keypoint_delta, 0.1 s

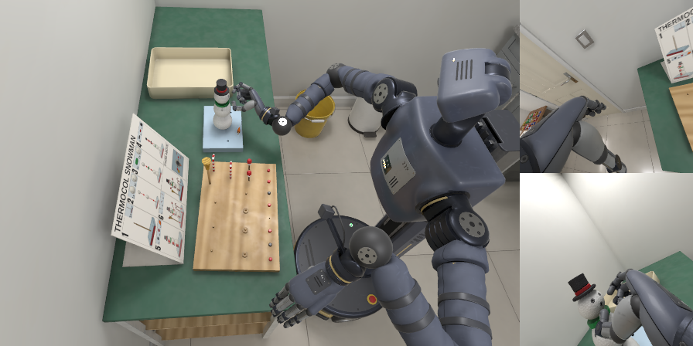R -42 902 918, -99 11 5, 0 -38 93, 16, tips 17 25 106, 17 69 108, 6 43 74, -10 40 66, -22 39 59. L 138 741 170, 0 100 0, 88 0 48, 96, tips 15 12 123, 21 -106 124, 4 -106 125, -13 -107 122, -28 -104 102. Base. Camera 1090, 6 84 54, 100 -7 0

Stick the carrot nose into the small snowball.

R520500501499502496499498504t500500500i500499500m500500500r500500499l500500500 L500500500
